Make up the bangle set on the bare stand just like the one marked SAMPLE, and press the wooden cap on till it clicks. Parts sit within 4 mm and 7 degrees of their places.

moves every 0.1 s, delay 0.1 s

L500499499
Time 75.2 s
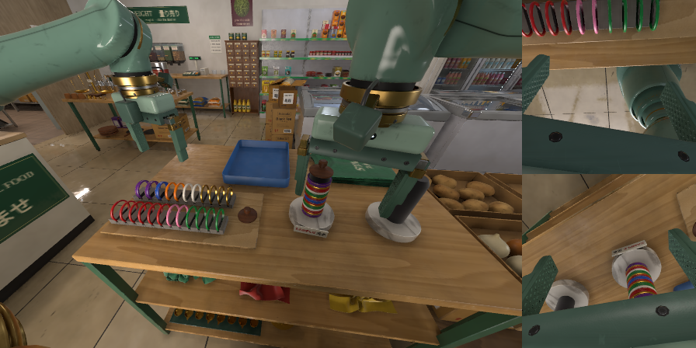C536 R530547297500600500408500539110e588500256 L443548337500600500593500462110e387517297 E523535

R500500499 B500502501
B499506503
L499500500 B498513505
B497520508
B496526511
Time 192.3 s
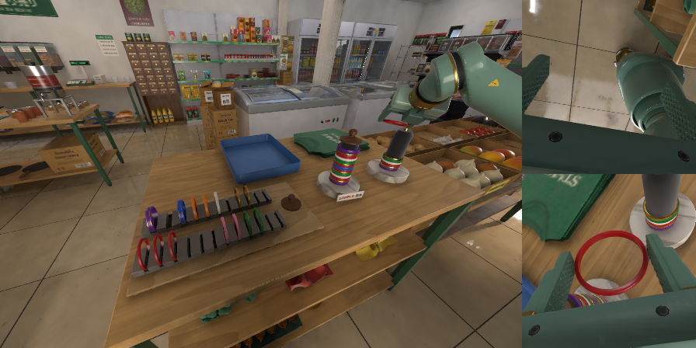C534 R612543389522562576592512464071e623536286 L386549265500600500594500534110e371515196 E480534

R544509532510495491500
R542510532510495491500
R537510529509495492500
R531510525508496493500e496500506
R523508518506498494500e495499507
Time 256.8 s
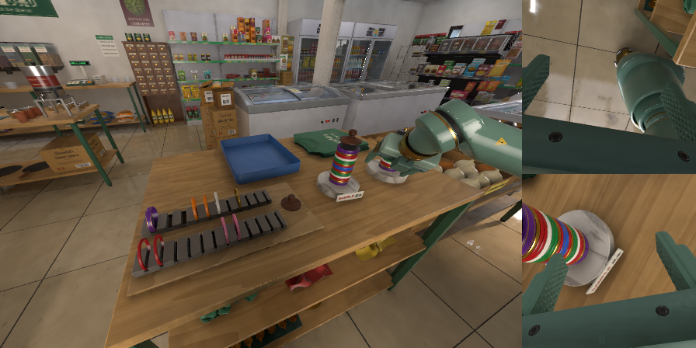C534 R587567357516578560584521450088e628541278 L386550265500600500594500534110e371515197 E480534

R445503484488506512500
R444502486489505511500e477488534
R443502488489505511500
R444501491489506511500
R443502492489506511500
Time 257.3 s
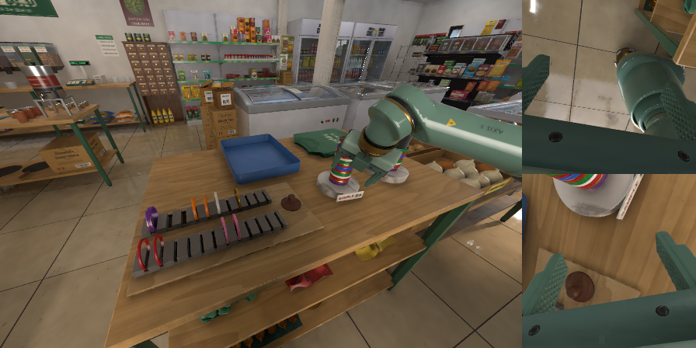C534 R557569349504591542573526437088e615536296 L386550265500600500594500534110e371515197 E480534

R443502494489505511500
R444502495490505511500
R443501497490505511500
R443501498490506511500e462501524
R442501498490506511500
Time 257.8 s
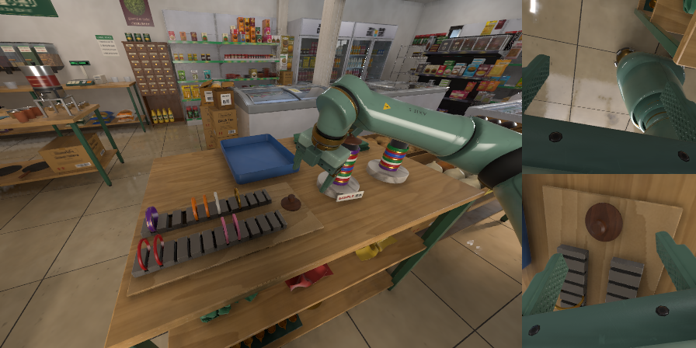C534 R524570347488597523559525423088e595535311 L386549265500600500594500534110e371515197 E480534

R443500498490505511500
R443500498491505511500
R443500498491506511500
R442500499490506511500
R443500499490505511500
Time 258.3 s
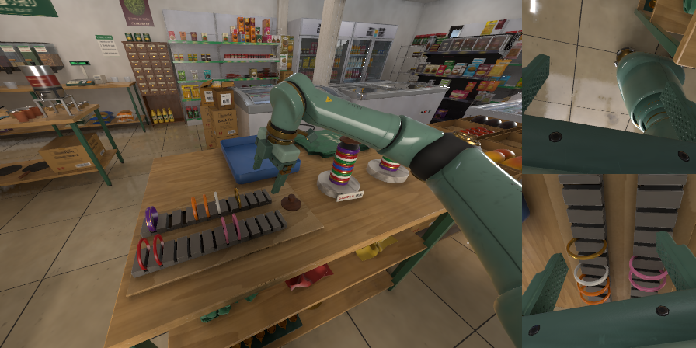C534 R497570347473596509547521414088e573539319 L386549264500600500594500534110e371515197 E480534

R443501499491505511500
R446504499492506510500
R456513501493505508500
R470521502495503506500
R483521503
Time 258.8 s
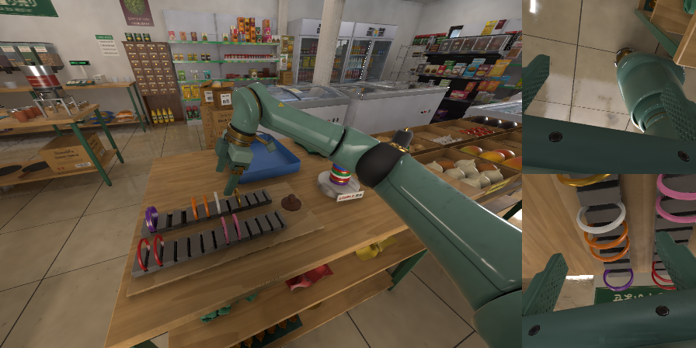C534 R471574347459591497536513408088e555546320 L386549264500600500594500534110e371515197 E480534

R493516502
R499509501501500502500
hold
hold
hold
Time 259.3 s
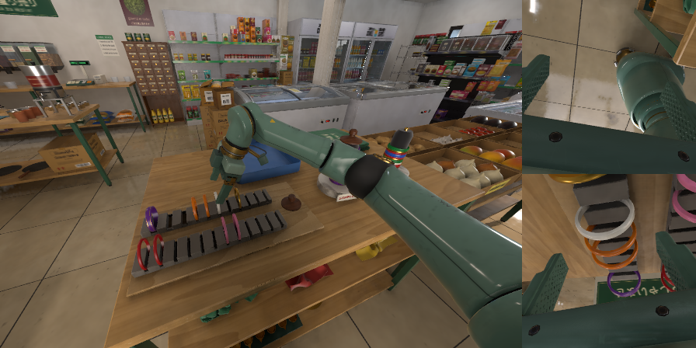C534 R468580348456590496535513407088e554550320 L386549264500600500594500534110e371515197 E480534

hold
hold
hold
R500498499
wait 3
R500504500
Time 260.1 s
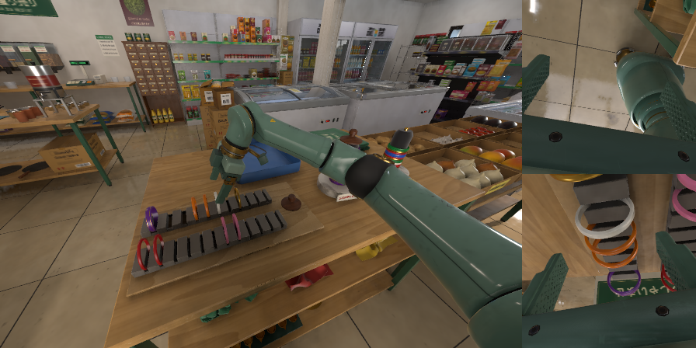C534 R468579348456590496535513407088e554550320 L386549264500600500594500534110e371515197 E480534

R500510501
R500517502
R499523503
R499525503
R499524502
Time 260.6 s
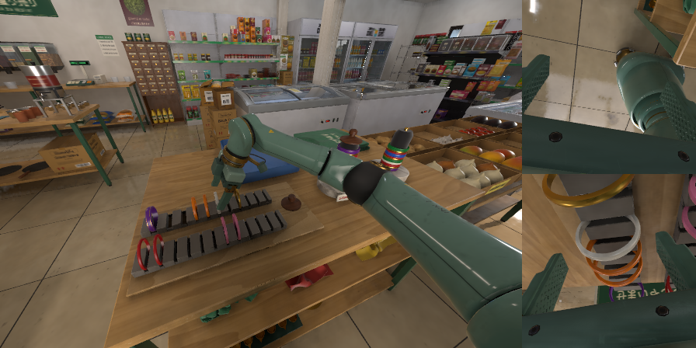C534 R467589349456590496535513407088e554555320 L386549264500600500594500534110e371515197 E480534

R500519501
R500513501
R500505501
R500501499
hold
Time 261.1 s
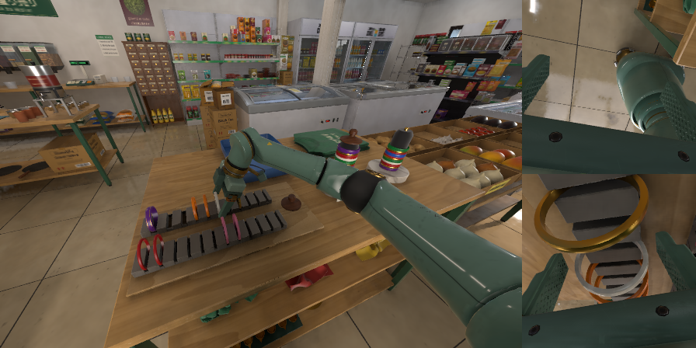C534 R467595350456590496535513407088e554558319 L386549264500600500594500534110e371515197 E480534

R500500500500500500476
R500500500
hold
hold
R501496499
R501490499500500500490
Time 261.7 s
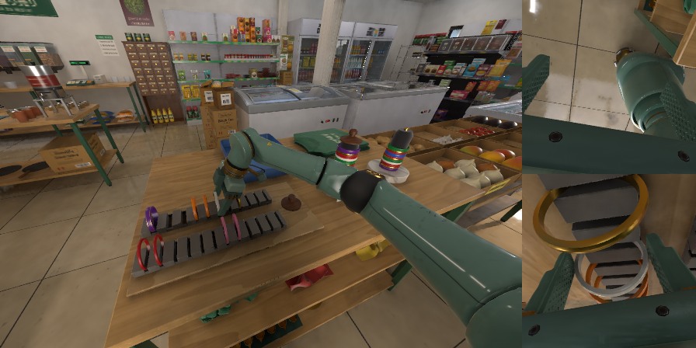C534 R467595350456590496535513407071e554558319 L386549264500600500594500534110e371515197 E480534

R501480499
R501470497
R505461497501500499500
R511455499502499498500
R521455504503498496500
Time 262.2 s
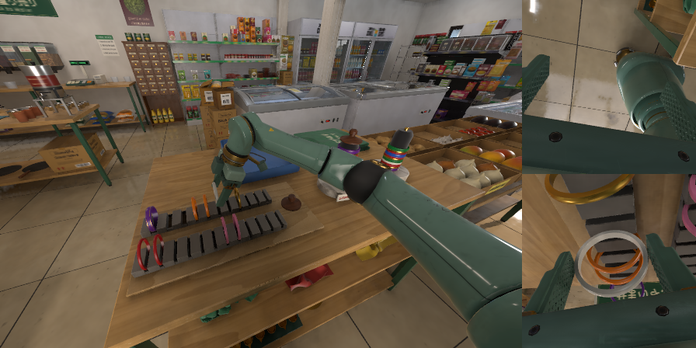C534 R468581349457590497535514407071e555548320 L386549264500600500594500534110e371515197 E480534

R532462512506496493500
R539469518508495491500
R542473521508495491500
R544473523509495491500
R544474523509495490500
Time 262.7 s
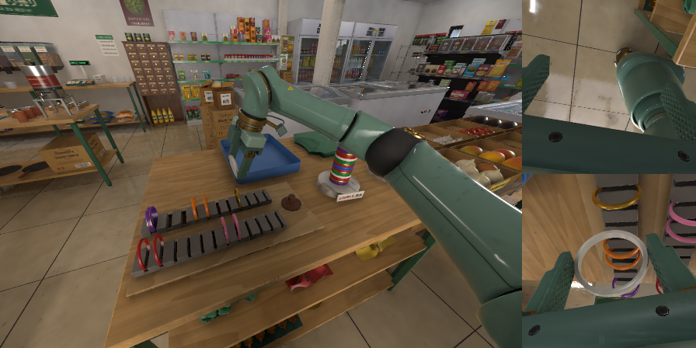C534 R487562357469595506544520413071e564532320 L386549264500600500594500534110e371515197 E480534

R545473523509495490500
R544474523509495490500
R544474523509495490500
R545475523510495490500
R546477522510495490500
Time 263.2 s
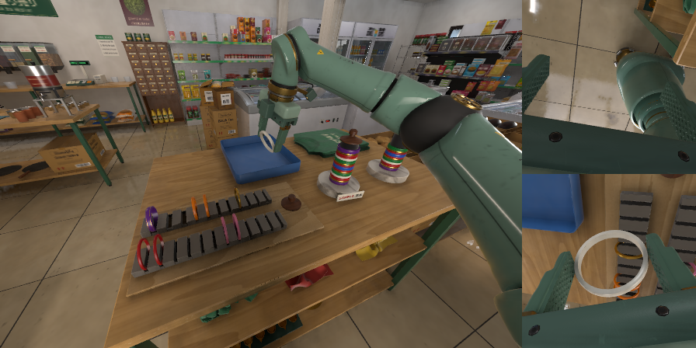C534 R510549369484597519556525421071e572520316 L386549264500600500594500534110e371515197 E480534

R547478522510495490500
R548480522510495490500
R549482521510495490500
R550484521510495490500
R551487520510495489500
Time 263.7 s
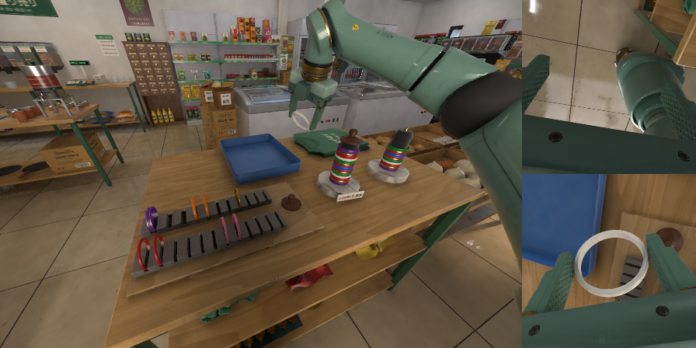C534 R536538381499593536568527432071e582514311 L386549264500600500594500534110e371515197 E480534

R552490519510495489500
R552492519510494490500
R552494518510494490500
R552496517511495490500
R552499516511495490500
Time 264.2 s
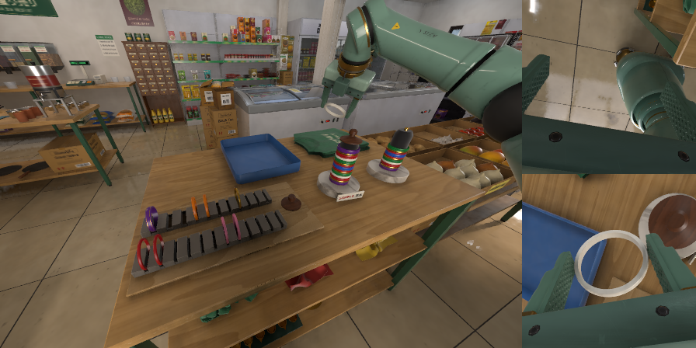C534 R564534391511585552580524445071e595516306 L386549264500600500594500534110e371515197 E480534

R553502515510495490500
R553505514510495490500
R552507513510495490500
R552509512509494490500
R550511511509494491500
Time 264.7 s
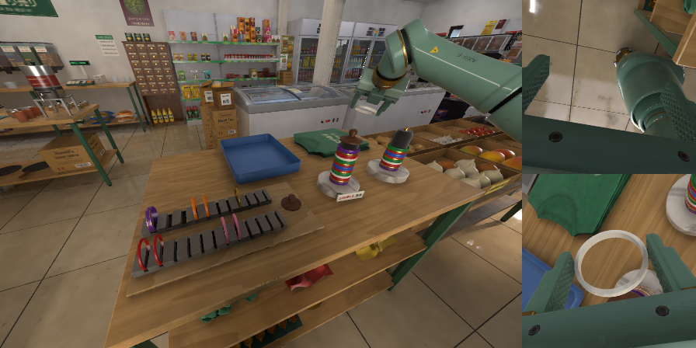C534 R592537399520571568588517457071e608525299 L386549264500600500594500534110e371515197 E480534

R550512511510495491500
R550513510510495491500
R550514510509495491500
R550514510509495491500
R546513509509495492500
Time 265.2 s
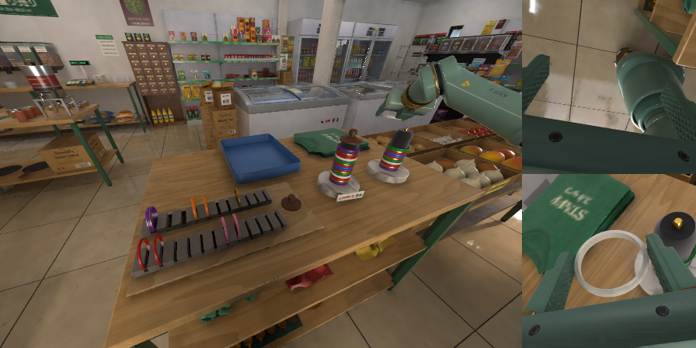C534 R619544404523555580594507468071e618534292 L386549264500600500594500534110e371515197 E480534

R540511508508496493500
R532508506507497495500
R521505504505498497500
R512502502503499498500
R505501500
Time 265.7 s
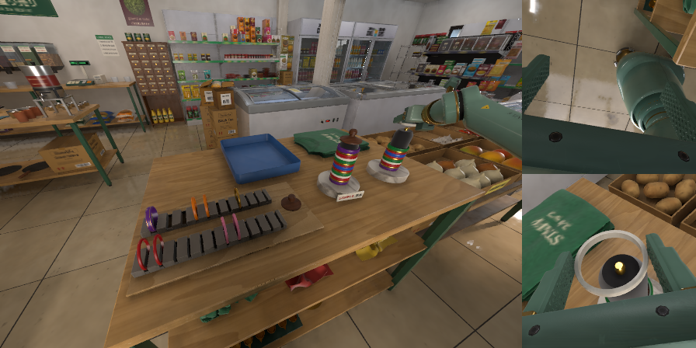C534 R636549408523543587597500474071e620538289 L386549264500600500594500534110e371515197 E480534

hold
hold
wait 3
R499499500
hold
hold
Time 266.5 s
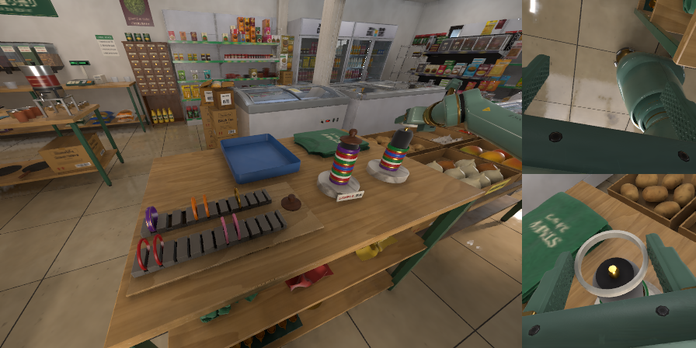C534 R637549408523542588597500474071e620538289 L386549264500600500594500534110e371515197 E480534

hold
R500504499
R500509499
R500515499
R500521499
R500523499
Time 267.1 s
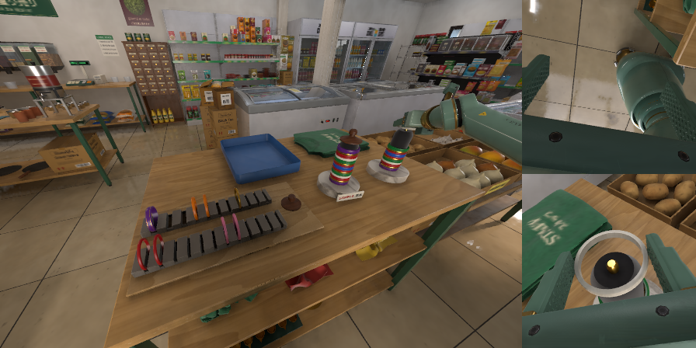C534 R637554408524542588597500474071e621540289 L386549264500600500594500534110e371515197 E480534

R500524499
R500525499500499500500
R500524499e501502498
R500519499
R500512499500500500517
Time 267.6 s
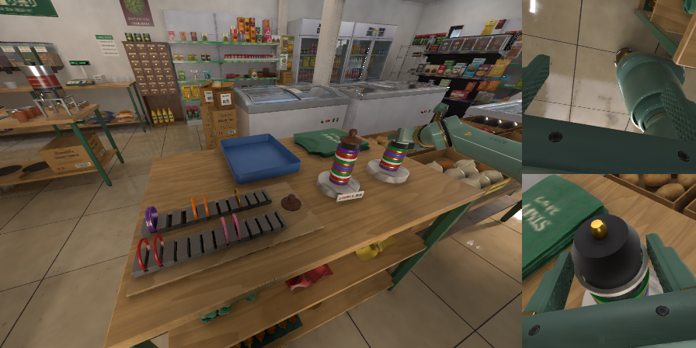C534 R637567408523542588597500475071e621542288 L386549265500600500594500534110e371515197 E480534

R499507499
hold
hold
hold
R501499500
hold
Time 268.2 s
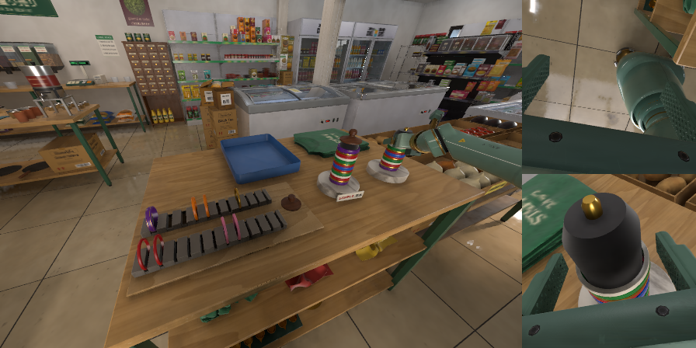C534 R636570408523542588597500475088e621543288 L386549265500600500594500534110e371515197 E480534

hold
hold
R498497493
R496495485499501501500
R494492474499501502500
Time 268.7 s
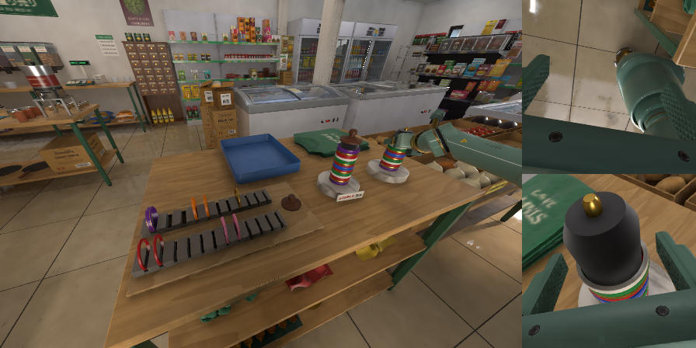C534 R636569405523543587597500474088e623543285 L386549265500600500594500534110e371515197 E480534

R491489465498501502500
R486488456497502503500
R480488453496502505500
R472492454494503506500
R464496458493503507500
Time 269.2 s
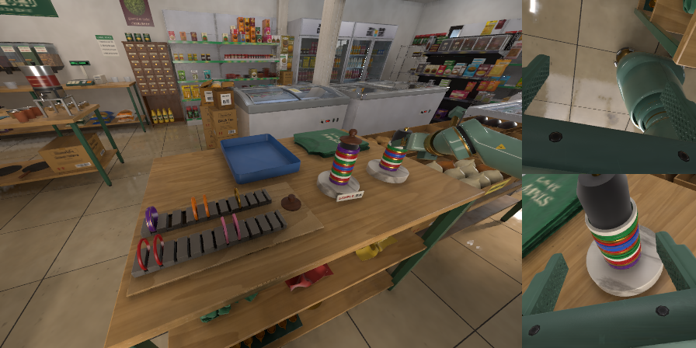C534 R626563383524549584595505470088e632544268 L386549265500600500594500534110e371515197 E480534

R457500463491504508500
R454503467490505509500
R451504470490505509500
R450503470490505510500
R450503471490505510500
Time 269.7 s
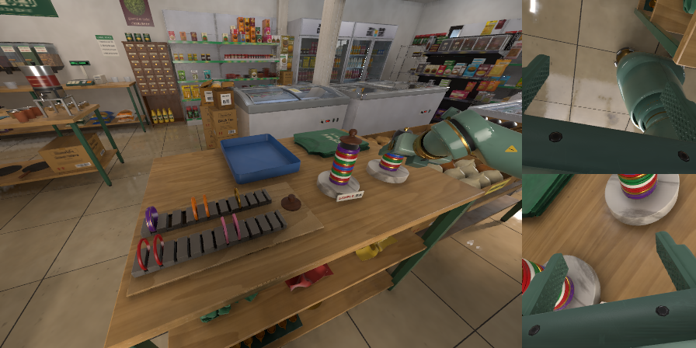C534 R602564365521565573591515460088e632543268 L386549265500600500594500534110e371515197 E480534

R449503472490505509500
R448504473490505509500
R448504474490505509500
R447503474490505509500e484491531
R446502475490505510500e480488533
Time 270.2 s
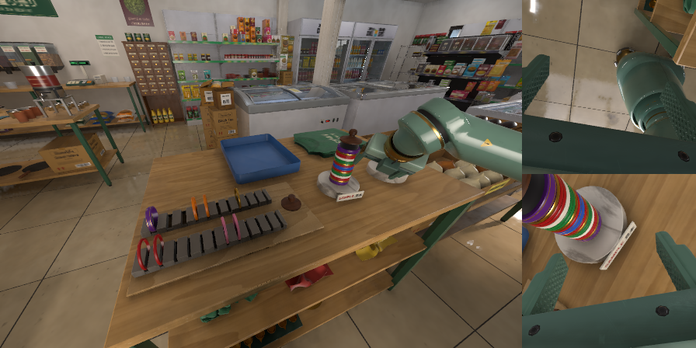C534 R575566352515579559583522449088e625540282 L386550265500600500594500534110e371515197 E480534

R446502476490505510500e477488533
R446503477490504509500e474489533 Le501498499
R445502477491504509500
R445502477491505509500
R444503478490505509500
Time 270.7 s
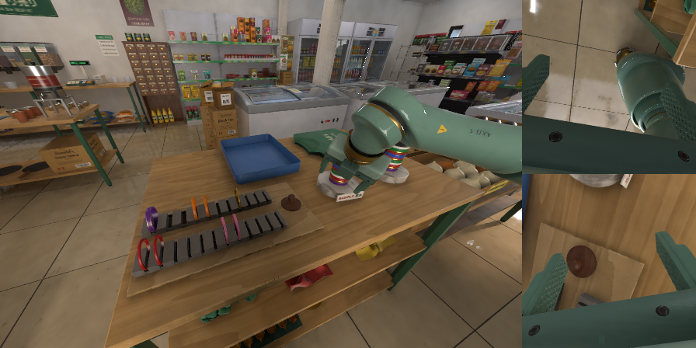C534 R546568340506589545574527438088e611535300 L386550265500600500594500534110e371515197 E480534

R443503480490505510500
R444502481490505510500
R444501481490505510500
R443501481491504510500
R443502481491504510500
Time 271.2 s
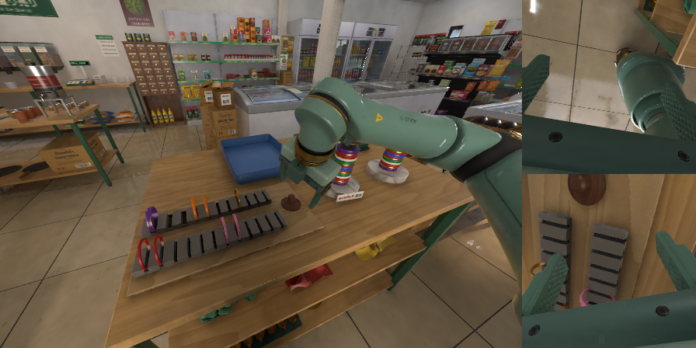C534 R516569330494595529563527427088e589536314 L386550265500600500594500534110e371515196 E480534

R443502481491505510500
R443501482491505509500
R443501482491505510500
R443501482491505510500
R444501481491504510500
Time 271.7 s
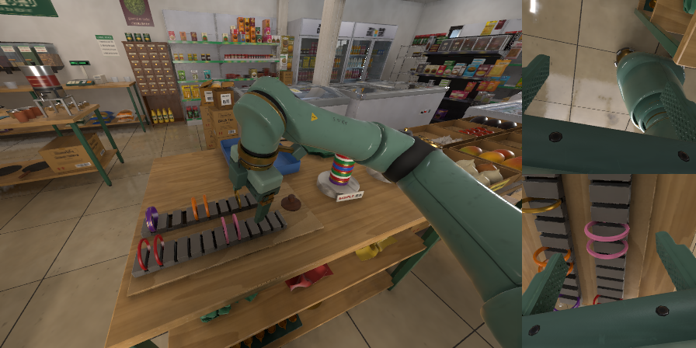C534 R483569320478597513550523417088e564542320 L386550265500600500594500534110e371515196 E480534

R443500481491504510500
R444500482491505510500
R444500482491505510500
R443501482491505510500
R445503483492505510500
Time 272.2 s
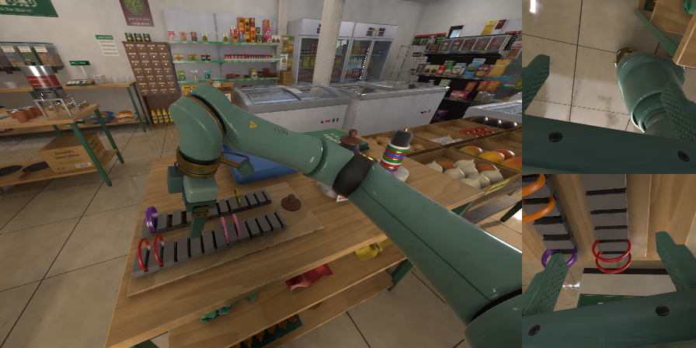C534 R456570312465594501540517410088e540549318 L386550265500600500594500534110e371515196 E480534

R455512487493504508500
R467521492495503506500
R482522497
R492517500
R498509500500500502500
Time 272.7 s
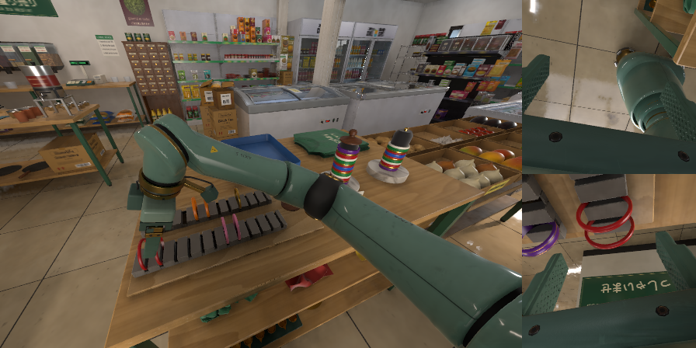C534 R442579309457590496535513407088e530558314 L386550265500600500594500534110e371515196 E480534

hold
hold
hold
R499504500
R499510501
R499518502
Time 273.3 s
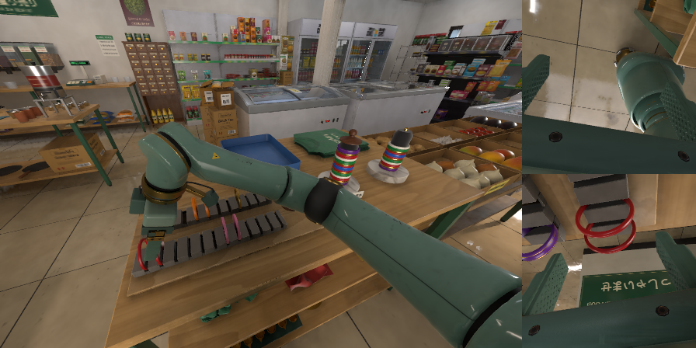C534 R441581309456590496535513407088e531561314 L386550265500600500594500534110e371515196 E480534

R499524503
R499525503
R499524502
R499519502
R500513502
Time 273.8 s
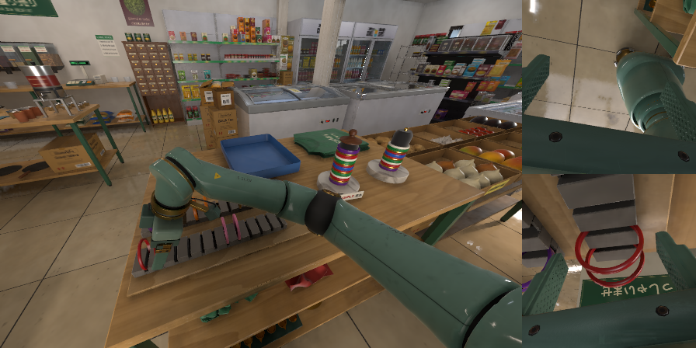C534 R440594311456590496535513407088e532568312 L386550265500600500594500534110e371515196 E480534

hold
hold
R500499499
R500500499500500500476
hold
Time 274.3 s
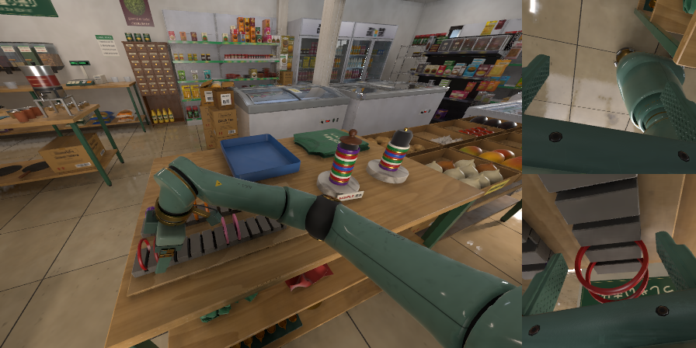C534 R440596311456590496535513407088e532569312 L386550265500600500594500534110e371515196 E480534

hold
hold
R500495500
R500489500
R501479499500500500490
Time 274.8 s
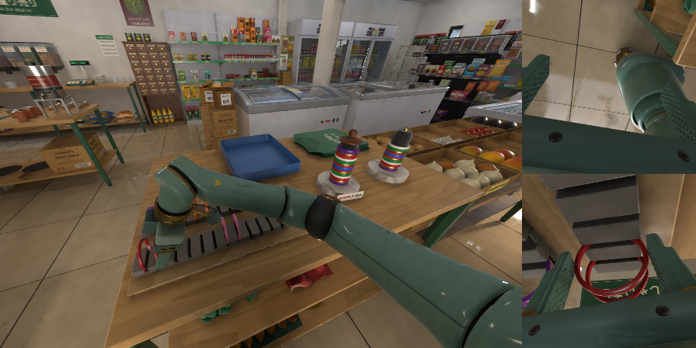C534 R440594311456590496535513407071e532568312 L386550265500600500594500534110e371515196 E480534

R502469496
R507460496501499499500
R516456499503499497500
R529460506504498495500
R542472513506496493500
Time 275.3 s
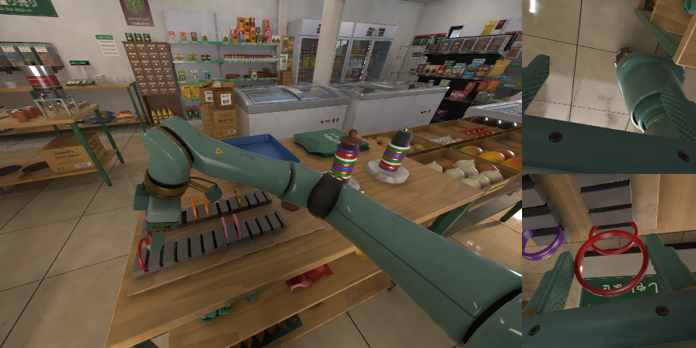C534 R447574311459591499537515408071e535554316 L386550265500600500594500534110e371515197 E480534

R549482518507495492500
R551486521507495491500
R553486522508495491500
R553486522508495491500
R553486522508496491500
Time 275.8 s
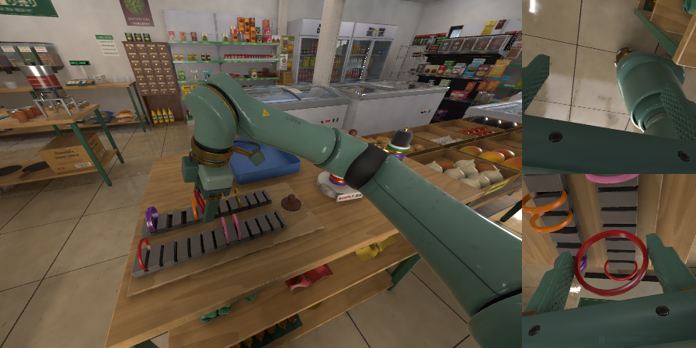C534 R474565322472596509547522415071e555541321 L386550265500600500594500534110e371515196 E480534

R552486521508496491500
R553486521508495491500
R553486521508495490500
R553486522508496491500
R552485522508496491500
